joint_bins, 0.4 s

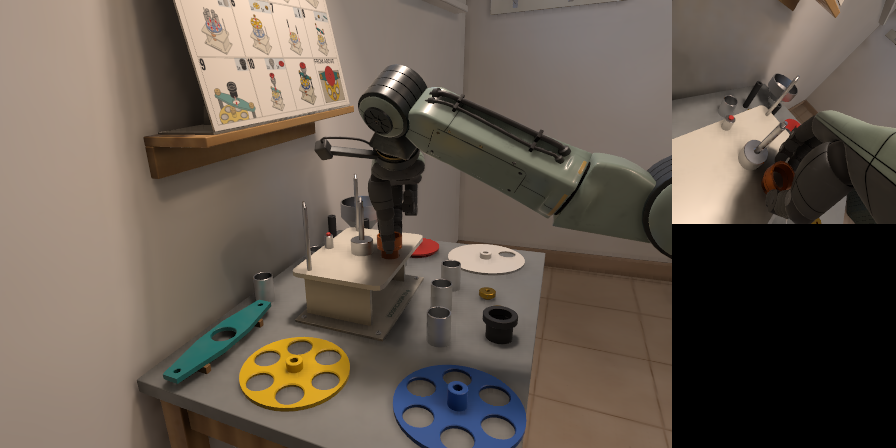R joints 17 14 101 -37 -101 60, 533 -262 131, -2 -1 -100, 0 -100 1, 35, tips 20 29 148, 31 83 150, 8 83 150, -14 51 67. Torso joints 657. Camera 500 439 397, 17 -93 -32, -99 -15 -6

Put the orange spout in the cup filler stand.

128 126 122 129 134 133 44 128 126 129 128 129 129 128 130 129 128 128 128 128
